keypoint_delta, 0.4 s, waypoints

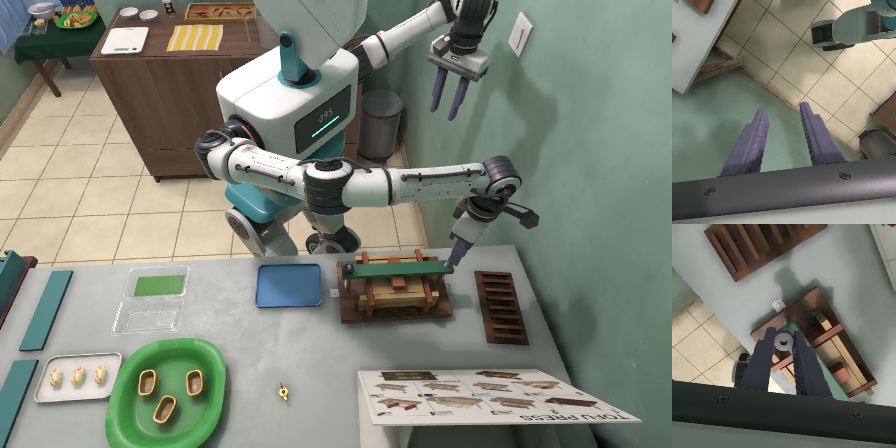R 298 747 467, -1 100 -1, -65 -1 -76, 22. L 286 601 809, 0 100 0, -76 0 65, 41. Base. Camera 1712, 2 80 59, 100 -2 0

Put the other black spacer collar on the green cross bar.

R497501498487499485516499518 L500500501499500497500500498 B500500500
